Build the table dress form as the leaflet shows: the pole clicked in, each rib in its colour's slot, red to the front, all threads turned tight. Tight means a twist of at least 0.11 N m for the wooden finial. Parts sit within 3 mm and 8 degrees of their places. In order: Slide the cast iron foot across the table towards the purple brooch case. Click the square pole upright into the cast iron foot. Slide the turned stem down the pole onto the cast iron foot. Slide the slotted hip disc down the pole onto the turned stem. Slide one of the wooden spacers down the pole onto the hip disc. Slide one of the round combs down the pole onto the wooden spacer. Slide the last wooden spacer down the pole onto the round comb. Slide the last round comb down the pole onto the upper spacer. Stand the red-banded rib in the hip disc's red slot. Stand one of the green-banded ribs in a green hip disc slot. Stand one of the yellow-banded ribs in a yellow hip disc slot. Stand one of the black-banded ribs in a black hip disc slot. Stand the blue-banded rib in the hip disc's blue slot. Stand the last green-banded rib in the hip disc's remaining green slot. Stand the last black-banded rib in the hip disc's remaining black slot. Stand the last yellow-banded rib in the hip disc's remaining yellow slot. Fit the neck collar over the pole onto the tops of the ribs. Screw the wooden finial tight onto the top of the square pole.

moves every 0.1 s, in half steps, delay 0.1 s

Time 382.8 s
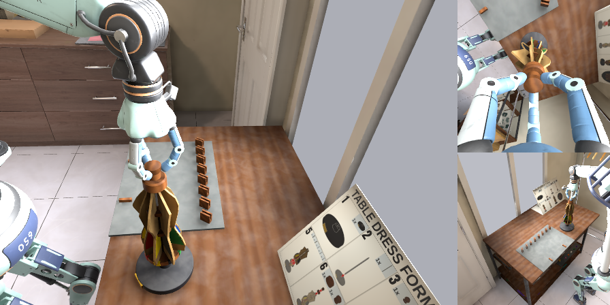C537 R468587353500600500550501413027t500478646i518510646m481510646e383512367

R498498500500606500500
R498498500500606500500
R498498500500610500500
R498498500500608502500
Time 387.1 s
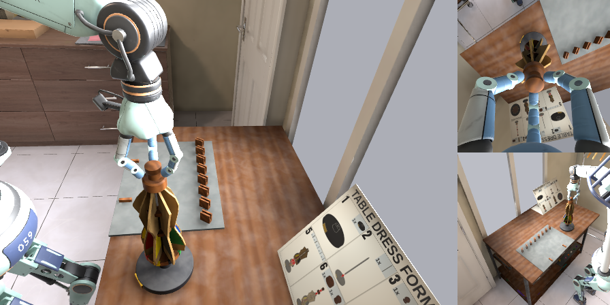C537 R468587352500600500562500579036t500474646i522514646m478513647e383512367

R500500500500444500500t500505500
R500500500500528500500t500504500i497498501m500501500
R500500500500586500500t500501500i500499500m502499499
R500500500500604500500t500503498i495497498m506496497
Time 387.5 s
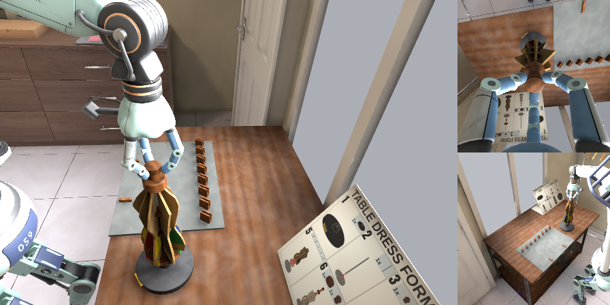C537 R468587352500600500567500574030t500479647i521512647m480512647e383512367

R500500500500602500500t500506497i491495495m511493495
R500500500500604500500t500508497i488495495m511492495
R500500500500606500500t500508497
R500500500500604500500i489497496
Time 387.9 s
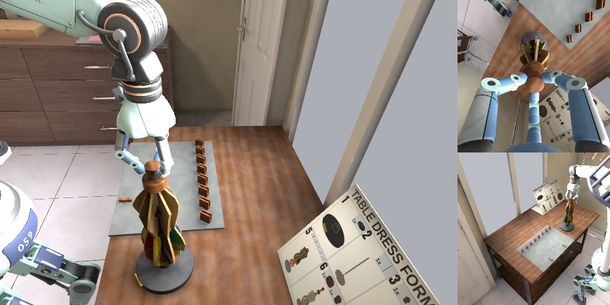C537 R468587352500600500600500505027t500479646i520511646m482511646e383512367

R500498500500604500500
R500498500500604500500
R500500500500604500500
R500500498500602500500
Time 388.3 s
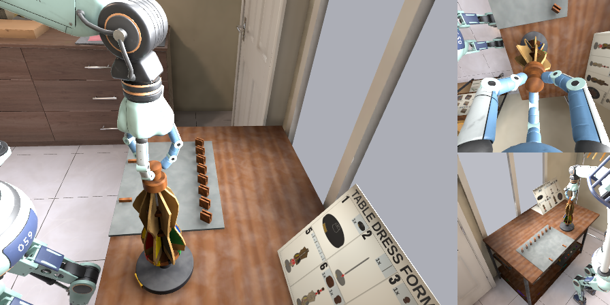C537 R468587353500600500581500441027t500479646i520511646m482510646e383512367

R500498498500606500500
R500498498500604500500
R500500498500606500500
R500498498500604500500
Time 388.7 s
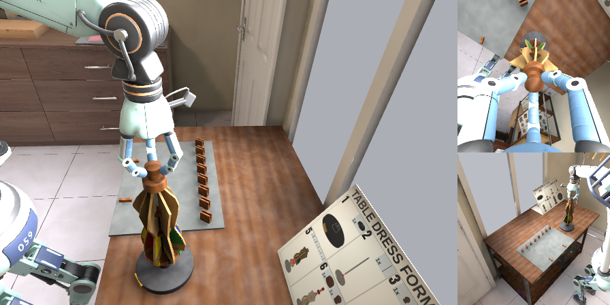C537 R468587353499600500514500401027t500479646i520511646m482510646e383512367

R500498498500602500500
R500500498500604500500
R498498498500604500500
R498498498498604500500
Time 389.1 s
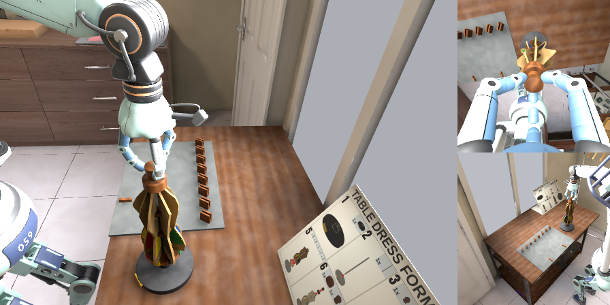C537 R468587353500600501440500420027t500479646i519511646m481510646e384512367

R498498498498582500500
R498498498500538500500
Ri489498496m508492496
hold
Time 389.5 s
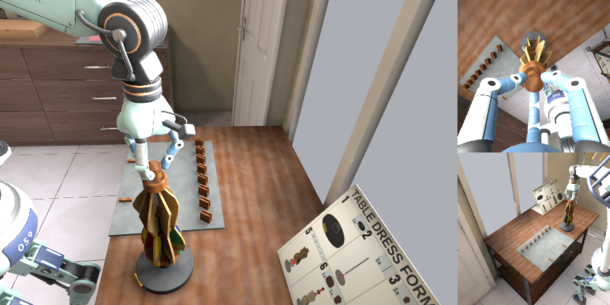C537 R468587353500600500410500456027t500479646i520510646m482511646e383512367

hold
R500500498500506500500t500513494i484495493m513487492
R500500498500514500500t500516492i481493490m517485489
R498500498500524500500
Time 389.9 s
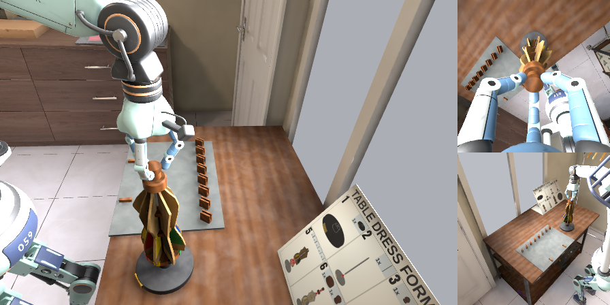C537 R468587353500600501408500461026t500479646i519511646m482511646e383512367

R498498498500532500500
R498498498500534502500
R498498498500532502500
R498498498500520500500
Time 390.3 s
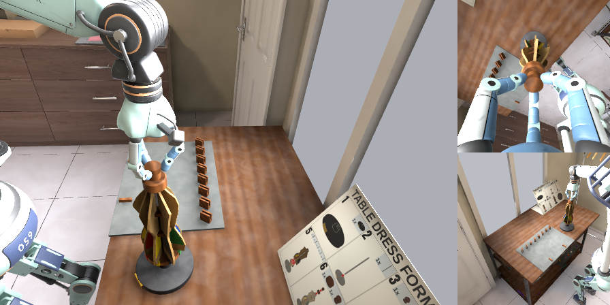C537 R468587353499600501401499484026t500479646i519510645m483511646e384512367

hold
Rm515484490
R498498498498502500500
hold
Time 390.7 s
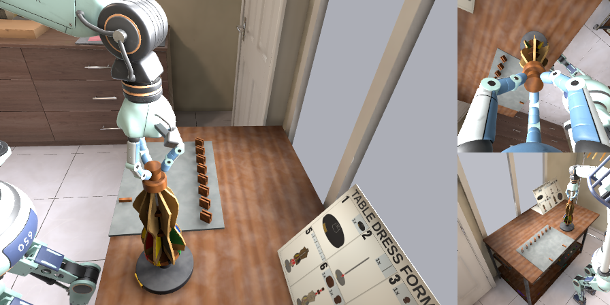C537 R468587353500600500401500487026t500479646i519510645m483511646e383512367

hold
Rt500512495i485495494m513489493
Rt500504498i495499498m504495498
Rt500499500i501501500m499500500
Rt500497500i503502500m497501500
R500500498t500496500i504503500m496502500
Rt500493500i506504501m493504500
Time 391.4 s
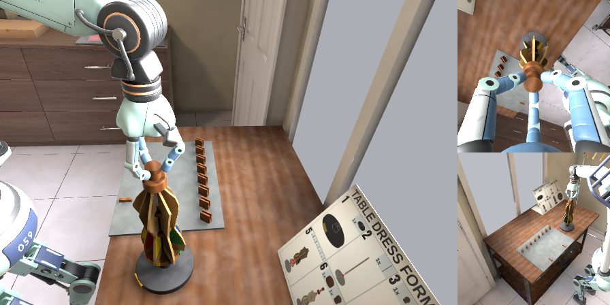C537 R468587352500600500401500488033t500475646i522511646m479512647e383512367

Ri504503501
Rt500497500m496502500
Ri501501500
hold
Ri500501500
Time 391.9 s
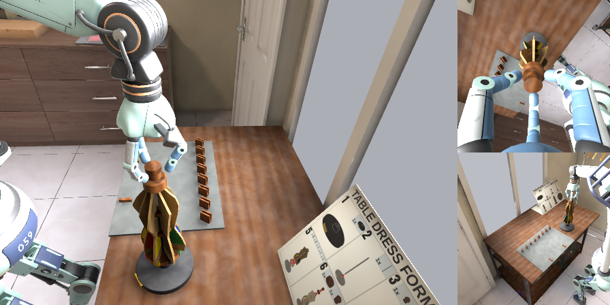C537 R468587352500600500401500488044t500470646i525515646m474515647e383512367

Ri500501500
hold
R500494500t500494500i506503500m495503500
R500464500t500487500i512507500m489506500
R499434506500498500500
R497436528500486500500
R494452550502474500500
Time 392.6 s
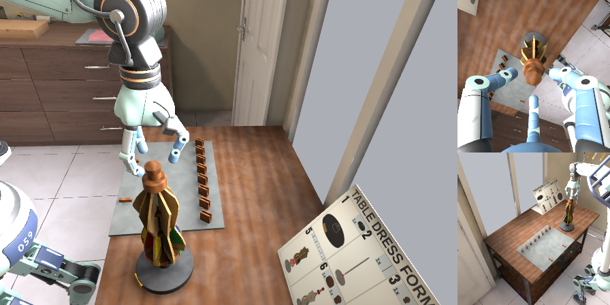C537 R468577354500600500401500486066t500459647i536520647m465520647e382511368

R493470564502468500500
R495482568500466500500
R494488572500464500500
R492488570500464500500
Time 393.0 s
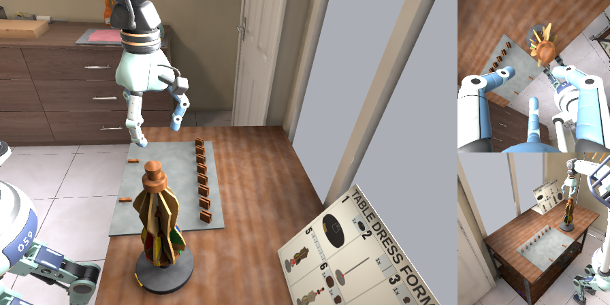C537 R466571368500600500408500462070t500457646i537522646m463521647e379510371

R491488567502466500500
R494488562502468500500
R496492540502480500500
hold
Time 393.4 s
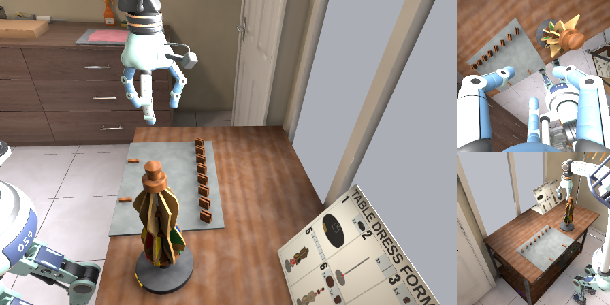C537 R464569382500600500420500440070t500457646i537522646m463521647e378510373

hold
R500500498500500500500
hold
hold
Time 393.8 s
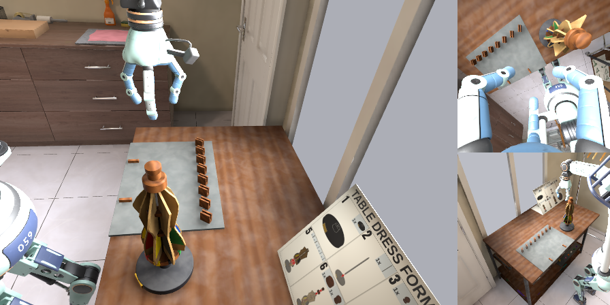C537 R464569382500600500420500439070t500457646i537522646m463521647e378510373

hold
hold
hold
hold
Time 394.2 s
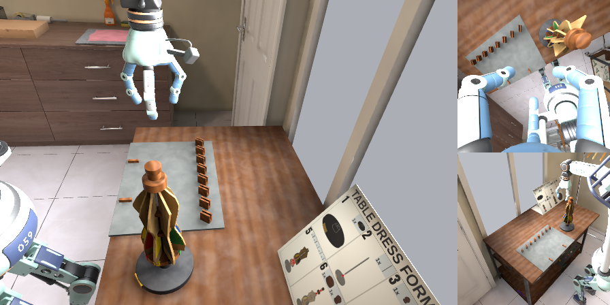C537 R464569382500600500420500439070t500457646i537522646m463521647e378510373

hold
hold
hold
hold
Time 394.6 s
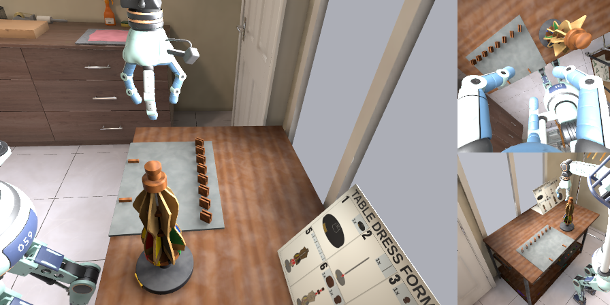C537 R464569382500600500420500440070t500457646i537522646m463521647e378510373

done
